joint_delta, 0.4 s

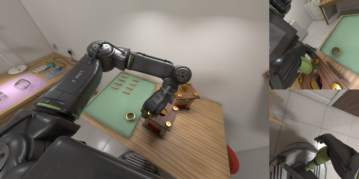R joints -35 14 -4 41 -92 8 -134, -63 -312 445, 37 52 -77, -37 -67 -64, 96, tips 15 -12 123, 21 106 124, 4 106 125, -13 107 122, -28 104 102. L joints 98 7 -100 93 126 -105 -129, 324 24 1017, 0 0 -100, 82 -57 0, 30, tips 15 -24 124, 24 -69 125, 6 -69 125, -10 -40 61, -22 -40 55. Torso joints 457. Base. Head 19 48. Camera 94 23 1424, 63 22 -74, 32 -95 0

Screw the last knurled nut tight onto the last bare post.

R499501499502497500505500i500500500r500500500 L502601491524577665764501t500500500i500500500m500501500r500500503l501501504 B500500500
